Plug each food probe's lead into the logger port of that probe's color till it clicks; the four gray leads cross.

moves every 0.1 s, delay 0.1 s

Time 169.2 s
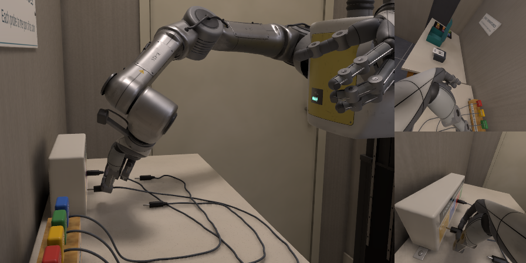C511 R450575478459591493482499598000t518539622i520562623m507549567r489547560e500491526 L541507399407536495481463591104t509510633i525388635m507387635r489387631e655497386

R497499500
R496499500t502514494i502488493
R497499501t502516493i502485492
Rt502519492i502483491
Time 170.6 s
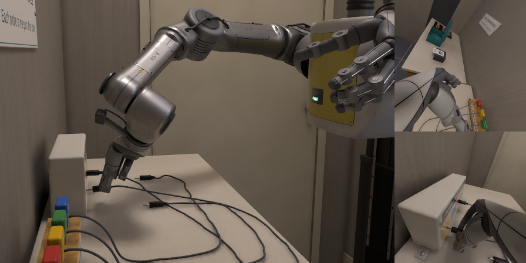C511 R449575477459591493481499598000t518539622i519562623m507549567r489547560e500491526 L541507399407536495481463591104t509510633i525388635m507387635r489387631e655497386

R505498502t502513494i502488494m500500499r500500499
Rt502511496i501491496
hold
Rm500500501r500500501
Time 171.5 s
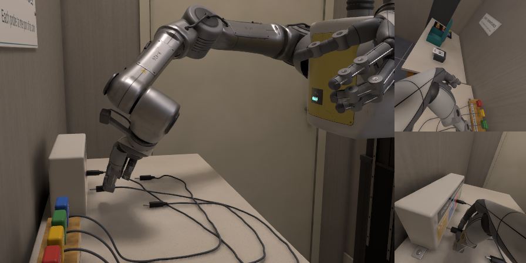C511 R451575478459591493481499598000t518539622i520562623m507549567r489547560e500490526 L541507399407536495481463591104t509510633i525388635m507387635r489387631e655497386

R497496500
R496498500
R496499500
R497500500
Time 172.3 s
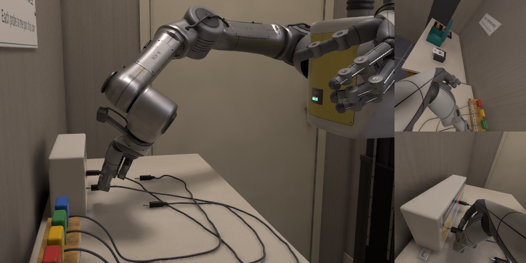C511 R448574477457590492480499598000t518539622i520562623m507549567r489547560e500490526 L541507399407536495481463591104t509510633i525388635m507387635r489387631e655497386

R497499500t502511495i501490495
R495499500
R493499500t502513495i502489495
R493499500t503515493i503487493r500499500
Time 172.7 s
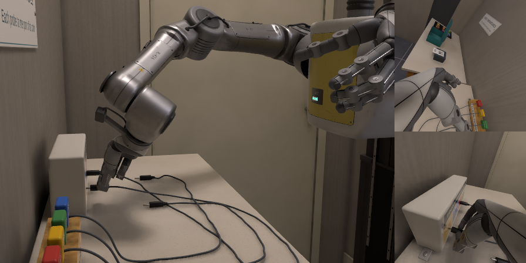C511 R447574477457590492480499598000t518539622i519562623m507549567r489547560e501491526 L541507399407536495481463591104t509510633i525388635m507387635r489387631e655497386

R493499500t503518492i503485492
R494500500t503520490i503482489
R495500500t503523489i503480488
R495499500t504525487i504478486
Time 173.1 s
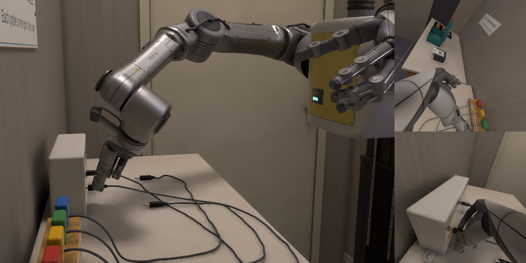C511 R445574476457590492480499598000t518539622i520562623m507549567r489546560e501492525 L541507399407536495481463591104t509510633i525388635m507387635r489387631e655497386

R495499500t504525488
R496499500t504525487
Rt504525487
hold
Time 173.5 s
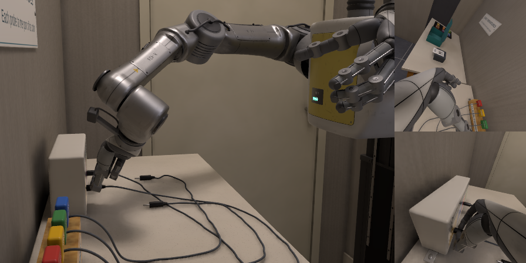C511 R444574476457590492480499598000t518539622i519562623m507549567r489546560e501493525 L541507399407536495481463591104t509510633i525388635m507387635r489387631e655497386

Rt504525487
Rt504525487
Rt503519491i504483490
R500499501t501507497i501494497
R502499502t500499500i500501500
hold
Rt500499500i500501500
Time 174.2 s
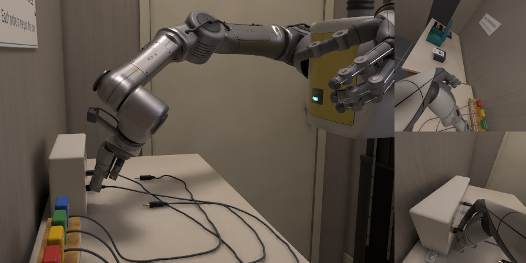C511 R444574476457590492480499598001t518539622i519562623m507549567r489546560e501493525 L541507399407536495481463591104t509510633i525388635m507387635r489387631e655497386

R502499501t500499500i500501500
R504498502t500497500i500503500
R511496504t499493500i499507500m500499504r500499503
R520492506499499501500t499494500m500498507r500499506
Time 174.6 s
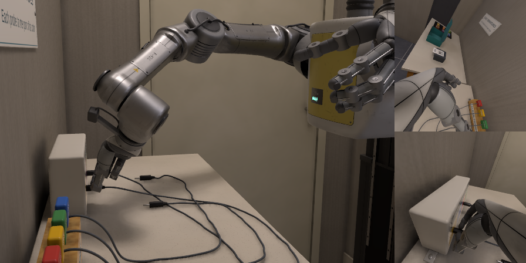C511 R445574476457590492480499598004t517537622i519565623m507549567r489546560e501492525 L541507399407536495481463591104t509510633i525388635m507387635r489387631e655497386

R532487507499499502500i499503500m500498508r500499506
R542484508499499503500m500499507r500499506
R551488508499499503500m500500505r500499505
R554494508500499503500m500501504r500499504
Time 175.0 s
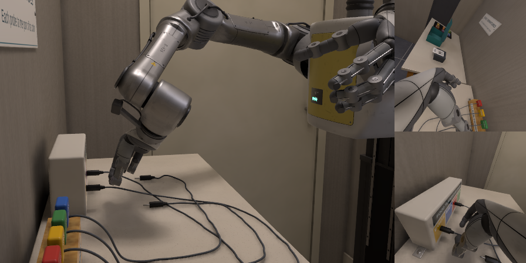C511 R456570478454588490479500598011t517531622i518570623m507547576r489545567e500482528 L541507399407536496481463591104t509510633i525388635m507387635r489387631e655497386

R555504509500499502500
R552512509500500502500
R544515508500500502500
R535513507500500501500e509504487
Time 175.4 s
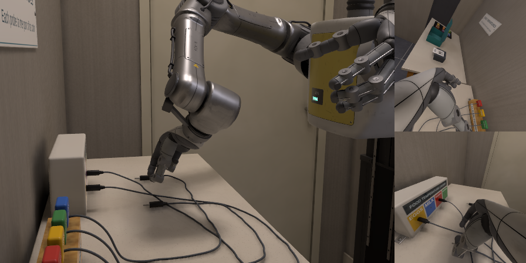C511 R477571481451586488477500597011t516531622i518570623m507547580r489544571e503476526 L541507399407536496481463591104t509510633i525388635m507387635r489387631e655497386

R524509505500500501500
R516505503
R508502502500500500500
R503500502
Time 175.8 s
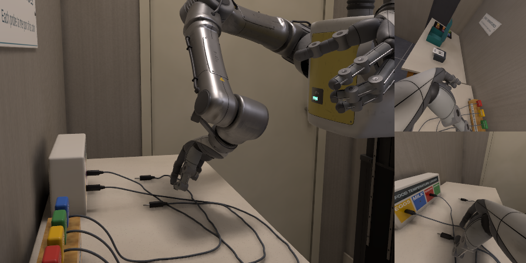C511 R488575483449585488477500597011t516531622i518570623m507547580r489544571e506477522 L541507399407536496481463591104t509510633i525388635m507387635r489387631e655496386

hold
hold
hold
R493505499500499500500
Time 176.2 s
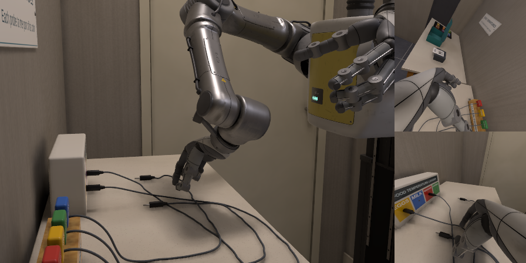C511 R488575483449585488477500597011t516531622i518570623m507547580r489544571e506477522 L541507399407536495481463591104t509510633i525388635m507387635r489387631e655496386

R485512498
R478519497500499500500
R477522497499498500500
R483520498
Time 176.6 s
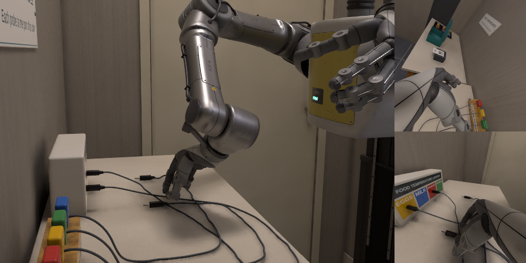C511 R482581482449585488475499597011t516531622i518570623m507547580r489544571e505481522 L541507399407536495481463591104t509510633i525388635m507387635r489387631e655496386

R492515500t500501500i500499500e497520499
R499509501t501505500i501496500e498515499
R501505501500500500500t501504501e499509500
Ri500496501
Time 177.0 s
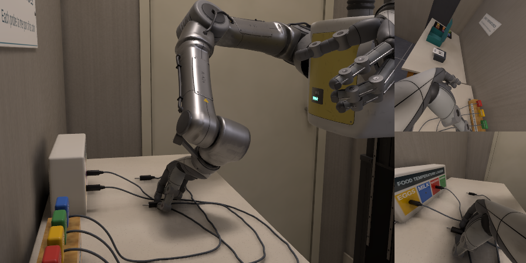C511 R478586481449585486474500597009t517533621i519569623m507547580r489544571e503488523 L541506399407536495481463591104t509510633i525388635m507387635r489387631e655497386

Rt501503501i500496501
Ri500496501
Rt500504501i500496501
Ri500496501
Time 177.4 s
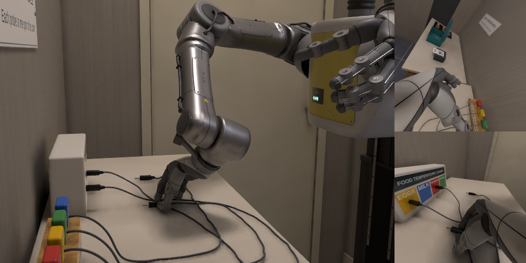C511 R479586481449585487475500597005t517535622i519565623m507547580r489544571e503488523 L541507399407536495481463591104t509510633i525388635m507387635r489387631e655496386

Rt500501500i500495500
Rt500504499i500495498
Rt501515495i502486493m500500497r500500498
Rt503524491i505478487r500500497
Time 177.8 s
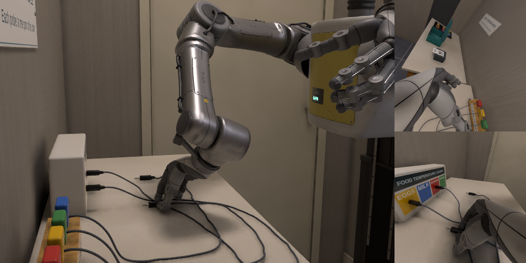C511 R478586481449585487474500597003t517536621i519562623m507547580r489544571e503488523 L541507399407536495481463591104t509510633i525388635m507387635r489387631e655496386

Rt503526489i505477485m500500496r500500497
Rt503525490i505478486m500500497r500500497
Rt503525490m500500497r500500497
R500502503t503525490m500500497r500500497
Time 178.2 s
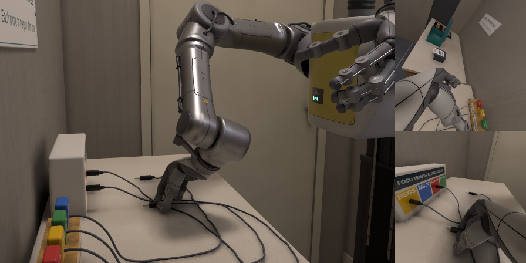C511 R479586481449585486474500597000t518538621i519561622m507548575r489544567e503488523 L541507399407536495481463591104t509510633i525388635m507387635r489387631e655496386

R498495505t503525490m500500497r500501497
R495485509t503525490m500500497r500501497
R489473517500501500500t502523491i504479488m500500497r500501497
R485466525t501517493i503483491m500500497r500501497
